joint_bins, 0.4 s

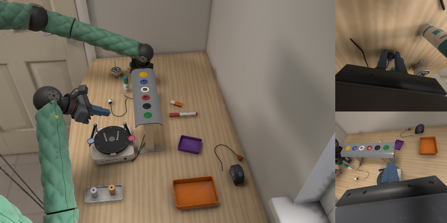R joints 16 25 -58 138 -23 -100 60, 538 -36 282, 81 -8 -58, -10 -100 -1, 0. L joints 54 38 -77 71 55 -83 -83, 845 369 18, -5 26 -96, -87 46 18, 21. Torso joints 925. Base. Camera 341 -825 1078, 35 61 -71, 88 -48 1

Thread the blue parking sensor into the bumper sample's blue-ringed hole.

128 128 128 128 128 128 128 0 131 133 133 139 132 121 134 1 128 128 128 128
